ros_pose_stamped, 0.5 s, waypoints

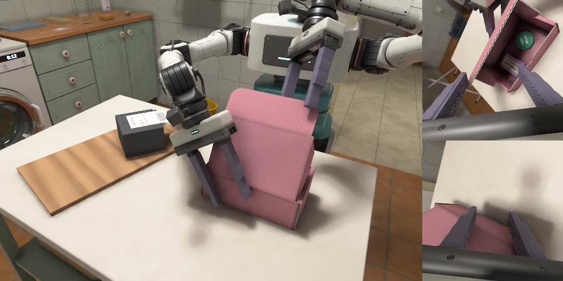R 661 -17 53, 20 54 -82, 9 -84 -54, 60. L 512 66 212, 64 -2 -77, -65 -55 -52, 95. Base. Camera 1088 117 469, -78 -33 -53, -40 92 2
right_pose: {position: {x: 0.6607, y: -0.0172, z: 0.0534}, orientation: {x: -0.953, y: -0.016, z: -0.109, w: 0.284}}
right_gripper: {position: 0.0599}
left_pose: {position: {x: 0.5121, y: 0.0662, z: 0.2117}, orientation: {x: -0.826, y: 0.449, z: -0.306, w: 0.152}}
left_gripper: {position: 0.0950}
base: {forward: 0.0000, left: 0.0000, turn_left: 0.000}

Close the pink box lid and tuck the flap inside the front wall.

right_pose: {position: {x: 0.6576, y: -0.0198, z: 0.0539}, orientation: {x: -0.953, y: -0.003, z: -0.113, w: 0.282}}
left_pose: {position: {x: 0.5111, y: 0.0685, z: 0.2063}, orientation: {x: -0.814, y: 0.457, z: -0.323, w: 0.156}}
